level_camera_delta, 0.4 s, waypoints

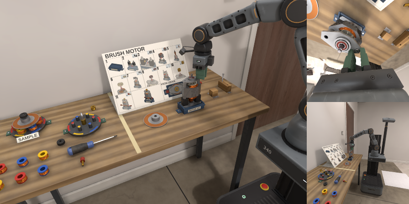R 189 461 888, 1 100 -1, 47 1 88, 16. Base. Camera 634, -3 56 83, 100 6 0

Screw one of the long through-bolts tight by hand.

R500501500500500500508 B500500500
